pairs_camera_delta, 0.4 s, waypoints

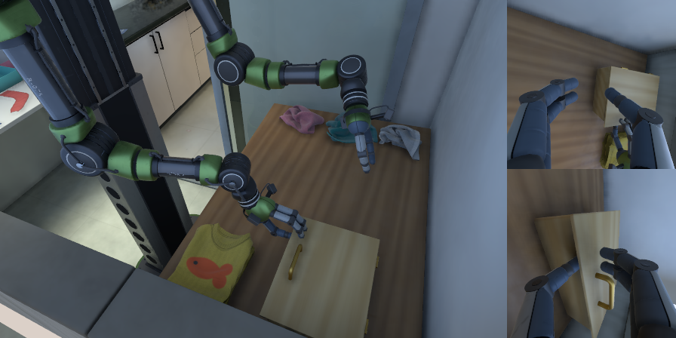R 113 168 819, 83 56 6, 40 -51 -76, 24, tips 0 -21 145, 12 20 146, -12 20 146. L 294 -16 812, 28 93 25, -37 35 -86, 39, tips 0 29 146, 12 -27 147, -12 -27 147. Base. Camera 813, -7 -72 -69

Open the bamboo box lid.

R: position x=+1 y=-13 z=-15 rotation rx=+0.0 ry=+0.0 rz=+0.0 grip=-13 thumb thumb_x=+0 thumb_y=+8 thumb_z=-2 index index_x=+0 index_y=-6 index_z=-1 middle middle_x=+0 middle_y=-5 middle_z=-1 | L: position x=+0 y=+0 z=+0 grip=-1 thumb thumb_x=+0 thumb_y=+0 thumb_z=+0 index index_x=+0 index_y=+0 index_z=+0 middle middle_x=+0 middle_y=+1 middle_z=+0 | base forward=+0 left=+0 turn_left=+0.0
